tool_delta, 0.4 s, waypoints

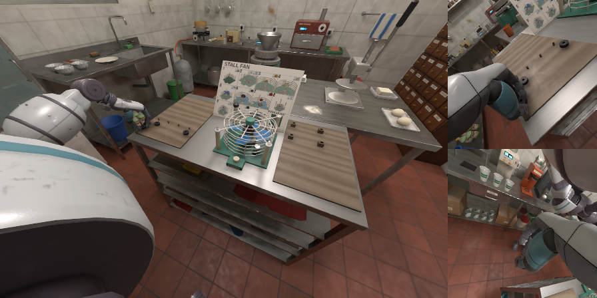R 638 211 -64, 0 100 0, -76 0 -64, 36, tips 21 30 153, 30 86 155, 6 86 155. L -429 465 642, 0 100 0, -63 0 -78, 21, tips 22 -39 153, 30 -81 154, 6 -80 154. Base. Head 45 45. Camera 496, 0 70 71, 100 0 0

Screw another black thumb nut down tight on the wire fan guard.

R500500500500500500501t499500500i500500500m500500500 L539487471500500477485t501489497i499509498m500504499 B500500500 E499500
